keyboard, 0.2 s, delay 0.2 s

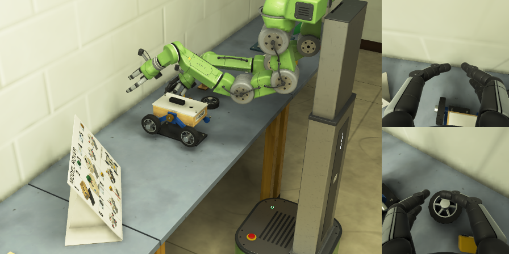R -110 1225 2263, -75 64 -12, -16 0 99, 19, tips 18 -37 147, 18 -2 139, -18 61 147, -18 -60 147. L -244 1033 2034, -71 64 30, 39 0 92, 19, tips 18 38 146, 18 2 139, -18 -61 146, -18 61 147. Base. Camera 1293, 0 53 85, 100 0 0

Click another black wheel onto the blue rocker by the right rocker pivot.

R> a2 f11 x1
